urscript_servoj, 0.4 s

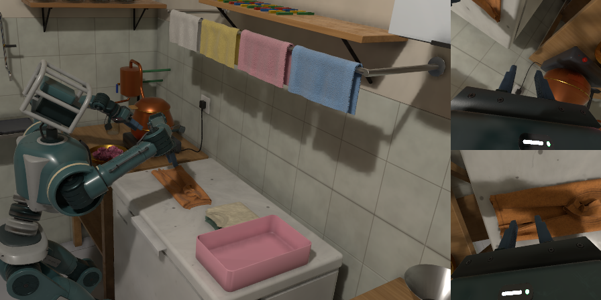R joints 115 1 -106 76 -82 76 73, 527 55 86, 35 -1 -94, 0 -100 1, 36. L joints 144 79 -122 130 -105 65 -105, 464 300 166, 76 -8 -65, -19 92 -33, 38. Torso joints 261. Base. Camera -292 -1583 927, 51 77 -39, 85 -52 8
servoj([2.0067, 0.0241, -1.8497, 1.3343, -1.4293, 1.3296, 1.2743]) # right
rq_move(171) # right
servoj([2.5060, 1.3788, -2.1260, 2.2728, -1.8405, 1.1335, -1.8259]) # left
rq_move(166) # left
set_torso([0.261])
set_base([0.000, 0.000, 0.0000])

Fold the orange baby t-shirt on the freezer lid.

servoj([1.9085, -0.1328, -1.8465, 1.0674, -1.3842, 1.3655, 1.1961]) # right
set_base([0.000, 0.000, -0.0001])
